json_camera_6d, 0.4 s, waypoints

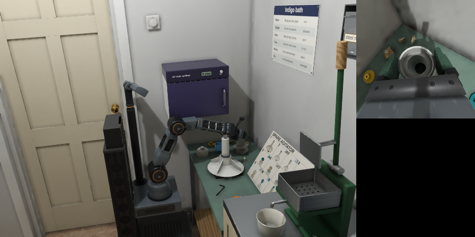R 422 112 1970, 57 24 79, 77 18 -61, 77. Base. Camera 963, -6 -93 -36
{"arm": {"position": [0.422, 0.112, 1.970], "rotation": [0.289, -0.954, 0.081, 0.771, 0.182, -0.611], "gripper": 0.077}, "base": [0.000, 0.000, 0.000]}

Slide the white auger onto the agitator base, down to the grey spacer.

{"arm": {"position": [0.458, 0.048, 1.846], "rotation": [0.317, -0.938, 0.142, 0.781, 0.174, -0.600], "gripper": 0.066}, "base": [0.000, 0.000, 0.000]}
